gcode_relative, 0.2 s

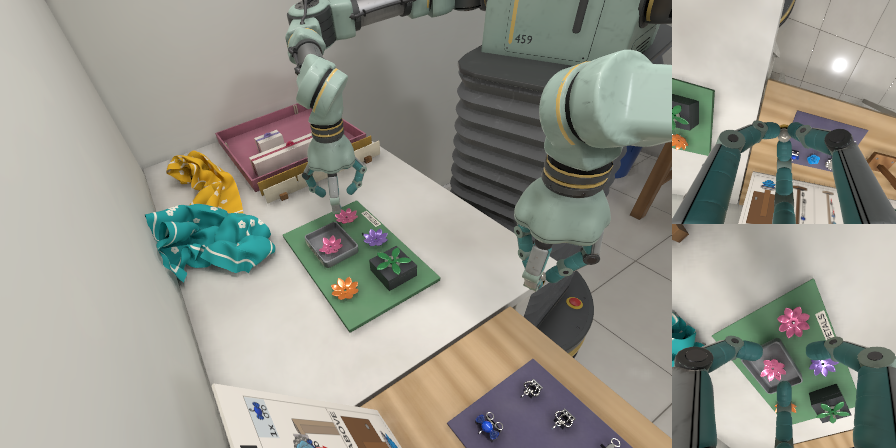R 534 -179 89, 2 -3 -100, -33 94 -4, 53, tips 0 -34 135, 30 17 136, -30 18 136. L 518 229 151, 0 0 -100, -57 82 0, 12, tips 0 14 146, 12 -7 146, -13 -7 147. Base. Camera 902 329 562, -43 -62 -65, -74 66 -14

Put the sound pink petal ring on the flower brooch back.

T1 G91 G1 X-13.1 Y-7.2 Z-9.5 A-0.7 B-0.4 C6.8 S53.0
T2 G91 G1 X0.0 Y0.0 Z0.0 A0.0 B0.0 C0.0 S0.0
